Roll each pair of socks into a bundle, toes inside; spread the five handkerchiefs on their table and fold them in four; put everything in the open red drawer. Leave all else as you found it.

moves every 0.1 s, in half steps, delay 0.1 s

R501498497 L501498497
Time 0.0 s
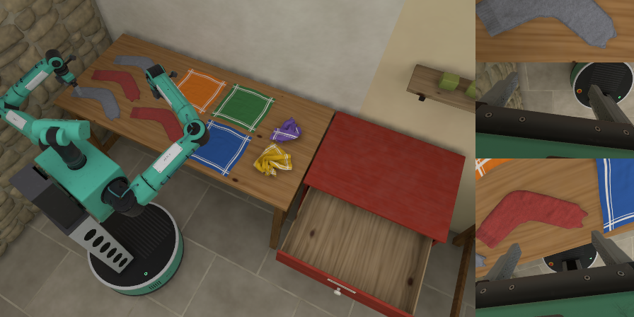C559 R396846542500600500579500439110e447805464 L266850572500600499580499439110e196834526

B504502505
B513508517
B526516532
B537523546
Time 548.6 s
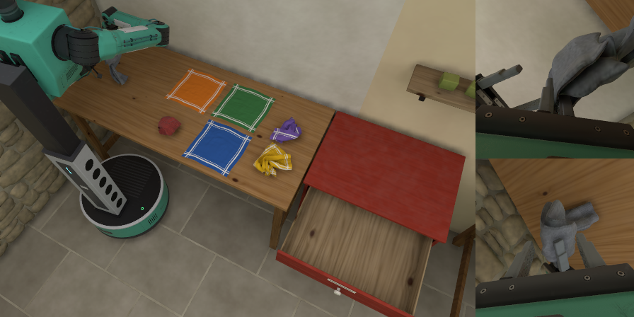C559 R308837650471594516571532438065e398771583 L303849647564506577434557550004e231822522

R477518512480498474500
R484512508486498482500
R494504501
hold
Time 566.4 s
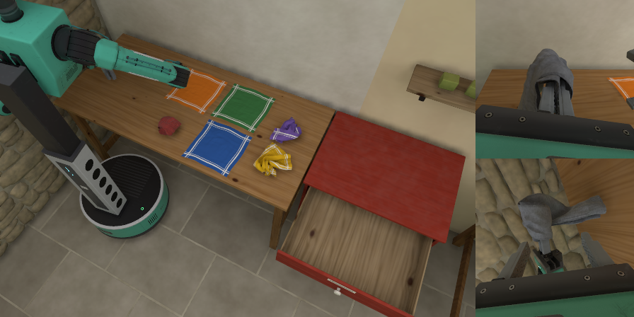C559 R318841621427542554526590465080e423787532 L295846636560521577577508437004e204819523

L499500498501500502500
hold
hold
hold
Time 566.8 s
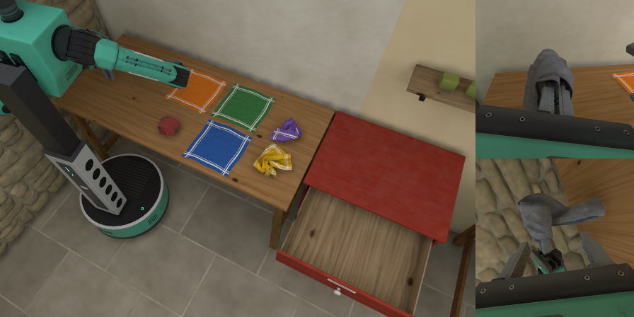C559 R318841621427542554526590465080e423787532 L295846636560521577576515437004e204819523

hold
hold
hold
hold
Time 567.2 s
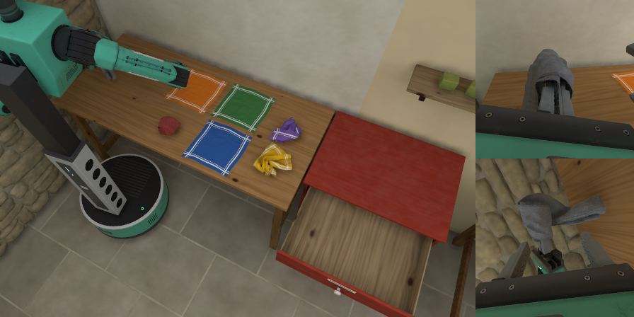C559 R318841621427542554526590465080e423787532 L295846636560521577576515437004e204819523

hold
hold
hold
hold
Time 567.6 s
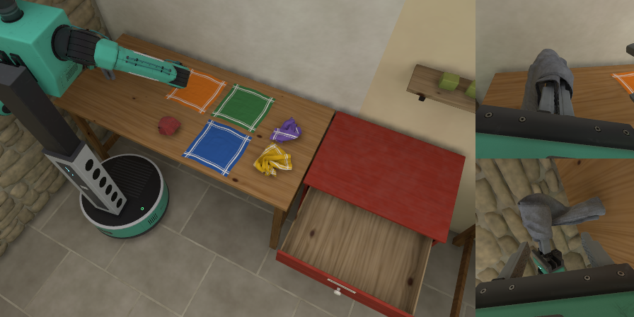C559 R318841621427542554526590465080e423787532 L295846636560521577576515437004e204819523

hold
hold
hold
hold
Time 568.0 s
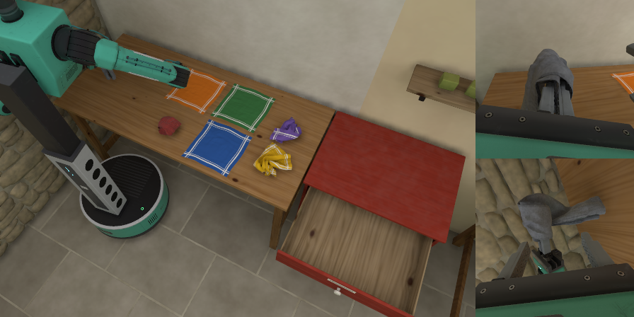C559 R318841621427542554526590465080e423787532 L295846636560521577576515437004e204819523

hold
hold
hold
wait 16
L495512494506504512500
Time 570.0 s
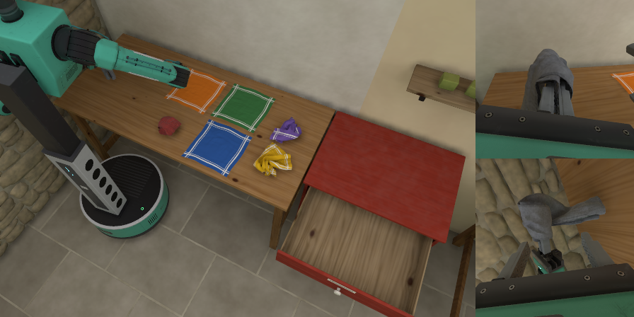C559 R318841621427542554526590465080e423787532 L295846636560521577576515437004e204819523

L492526488513508525500
L491532487515510528500
L492532488515510528500
L490532489515508530500
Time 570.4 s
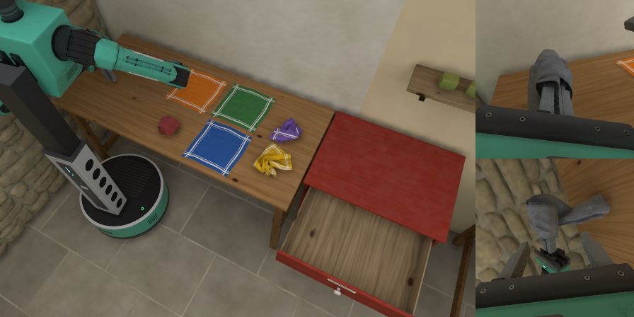C559 R318841621427542554526590465080e423787532 L294850635561524576569530435004e201818524

L490532489515508530500
L491532487515508528500
L489532488515508528500
L489532488515508528500
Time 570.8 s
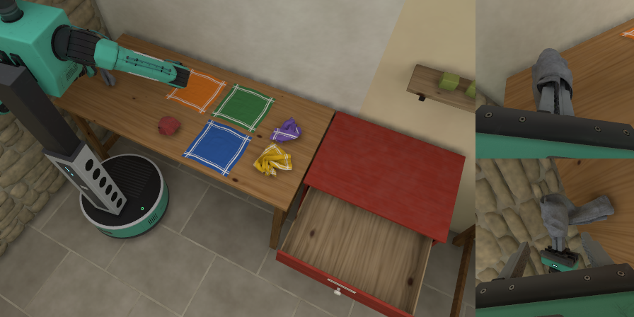C559 R318841621427542554526590465080e423787532 L292858632560529575556551435004e200818523

L490530489518510531500
L495516494533518546500
L499504498547524561500
L499498498553528567500
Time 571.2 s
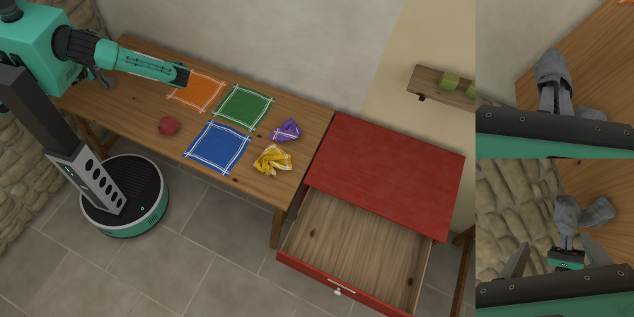C559 R318841621427542554526590465080e423787532 L290864630559533574538569439004e199818523

L499498498553528567500
L497498499553528567500
L499498498553530567500
L499498498553530569500e466496542
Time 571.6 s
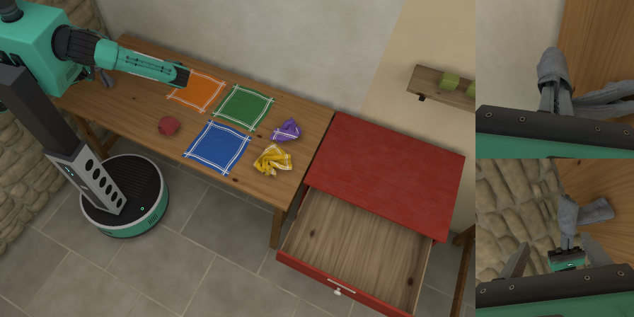C559 R318841621427542554526590465080e423787532 L290864630558533574478594475004e196817526

L500498500553528567500
L499498498554528567500
L501496497554530567500
L501498497553530567500
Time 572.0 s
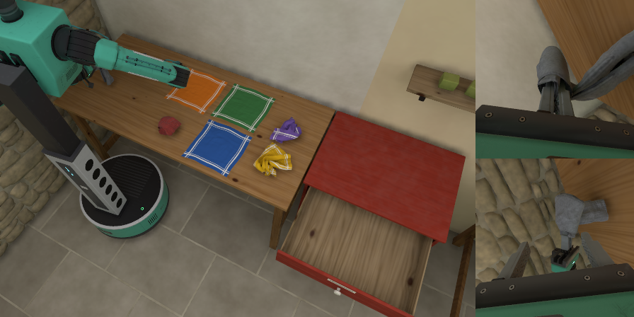C559 R318841621427542554526590465080e423787532 L290864630558533575437576515004e189816535

L499498498548526563500
L499500498529516539500
L499498498512506514500
hold
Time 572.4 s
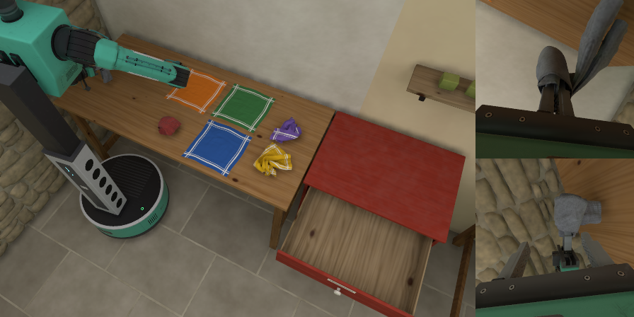C559 R318841622427542554526590465080e423787532 L290864630558533575419526552004e182814547

hold
hold
hold
L500500500
